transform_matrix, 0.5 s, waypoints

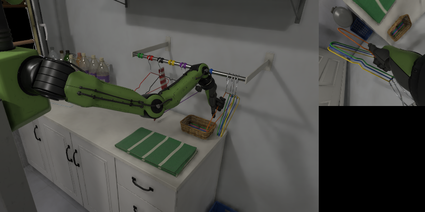R 590 -631 1235, 3 -93 -36, 45 33 -83, 0, tips 61 98 80, 23 50 68, 5 50 68, -12 47 66. Base. Camera -416 -718 1733, 82 35 -46, 40 -92 2
matrix: -0.891 0.453 0.028 0.590 0.139 0.330 -0.934 -0.631 -0.433 -0.828 -0.357 1.235; gripper: 0.000; thumb: 0.061 0.098 0.080; index: 0.023 0.050 0.068; middle: 0.005 0.050 0.068; ring: -0.012 0.047 0.066
base: 0.000 0.000 0.000

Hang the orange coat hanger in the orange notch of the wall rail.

matrix: -0.896 0.444 0.024 0.591 0.144 0.341 -0.929 -0.632 -0.421 -0.829 -0.370 1.233; index: 0.023 0.051 0.062; middle: 0.005 0.050 0.063; ring: -0.012 0.047 0.060
